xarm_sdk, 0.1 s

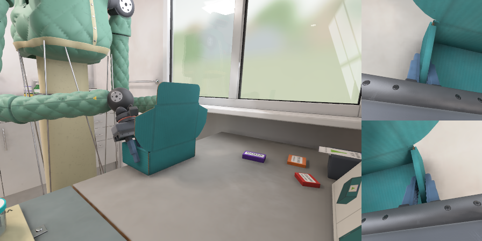R 609 -25 785, 50 0 -87, -4 -100 -2, 15. L 618 197 767, 53 -2 -85, -3 -100 0, 9. Base. Camera 1059 -353 1004, -64 75 -17, 76 65 2
right.set_servo_cartesian([608.9, -24.9, 785.2, -178.7, -30.1, -2.8])
right.set_gripper_position(118)
left.set_servo_cartesian([617.7, 197.2, 767.0, -180.0, -32.3, -1.9])
left.set_gripper_position(70)
base.move(0.0, 0.0, 0.0)

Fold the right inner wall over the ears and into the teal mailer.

right.set_servo_cartesian([610.2, -25.7, 784.8, -180.0, -30.1, -2.7])
right.set_gripper_position(56)
left.set_servo_cartesian([617.7, 198.2, 766.7, -179.5, -32.9, -2.7])
left.set_gripper_position(0)
base.move(0.0, 0.1, 0.0)
